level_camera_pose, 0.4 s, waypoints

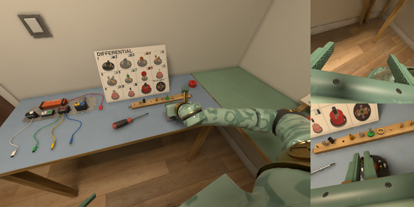R 80 428 421, -23 56 80, 96 1 26, 9. L -212 626 40, 45 52 73, 88 -9 -47, 110. Base. Camera 1325, 0 71 71, 100 0 0
R520607355477556580596501526009 L447657260545552573588491453110 B500500500

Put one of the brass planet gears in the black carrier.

R520609355477556580596502526008
